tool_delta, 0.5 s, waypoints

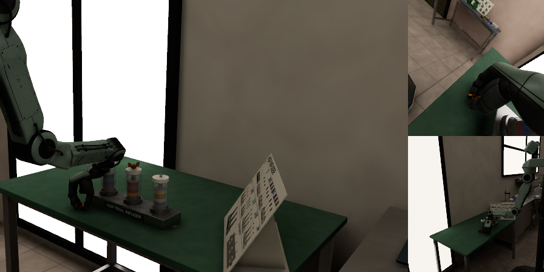R -421 640 1522, -1 100 0, -91 0 42, 16, tips 20 38 149, 31 73 150, 8 73 149, -13 49 80. Base. Camera 660, 1 23 97, 100 -5 0

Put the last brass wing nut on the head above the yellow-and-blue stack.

R501501501500500500484t500506500i500495500m500495500r500500500
